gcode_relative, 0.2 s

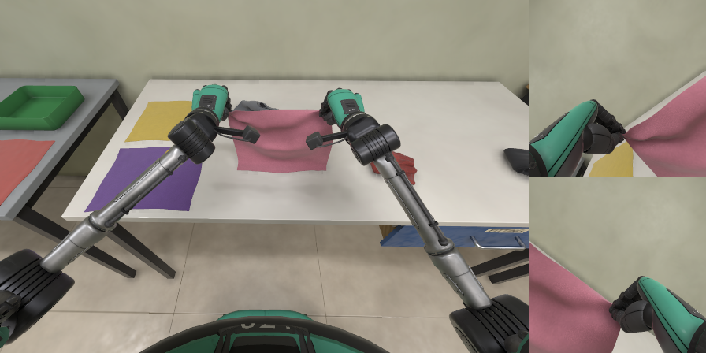R 590 -158 999, 63 7 -77, 77 8 64, 0, tips 14 46 122, 22 49 125, 3 51 126, -13 47 121, -27 49 110. L 592 102 1010, 64 -3 -77, -77 3 -64, 0, tips 14 -46 123, 22 -51 126, 5 -46 124, -12 -47 122, -27 -49 109. Base. Head 0 49. Camera 104 0 1359, 61 0 -79, 0 -100 0

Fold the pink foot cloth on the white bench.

T1 G91 G1 X10.3 Y0.0 Z-9.8
T2 G91 G1 X10.4 Y0.1 Z-9.8
